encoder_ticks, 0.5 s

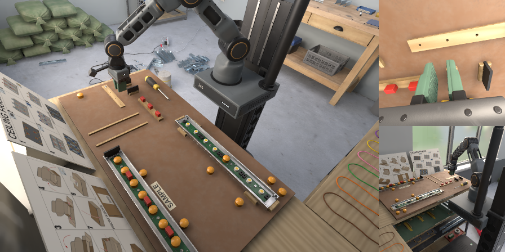R joints 24 41 90 0 49 -24, 527 -202 85, 0 1 -100, 0 -100 -1, 18. Torso joints 540. Base. Camera 850 581 680, -50 -50 -71, -77 64 9
2316,2513,3075,2054,2603,1778,18,540,0,0,2048

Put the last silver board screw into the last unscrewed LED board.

2413,2686,2787,2050,2716,1683,18,540,0,0,2048
